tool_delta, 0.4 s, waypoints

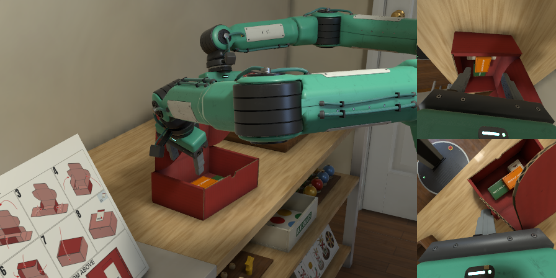R 54 503 1511, 13 91 -38, -89 -7 -46, 0. L -40 539 1298, 11 86 50, -78 -23 58, 66. Base. Camera 664, 1 35 94, 100 -2 0

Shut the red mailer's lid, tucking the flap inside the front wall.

R521482534489481496500 L502482506518482485501 B500500500
